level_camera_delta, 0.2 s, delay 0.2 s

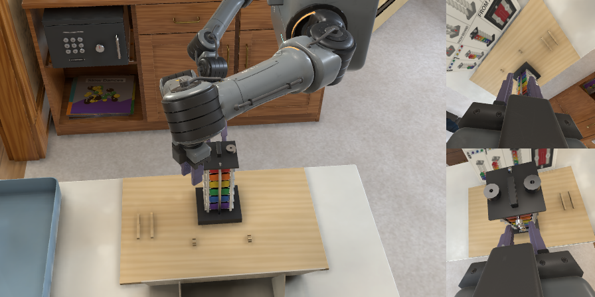R -3 1234 1227, 6 77 -64, -100 0 -10, 34. L -64 1149 1025, 0 100 0, -63 0 78, 32. Base. Camera 1449, 1 72 70, 100 -1 0

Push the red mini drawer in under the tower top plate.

R493486577500500500500 L500501502500500500500 B500500500
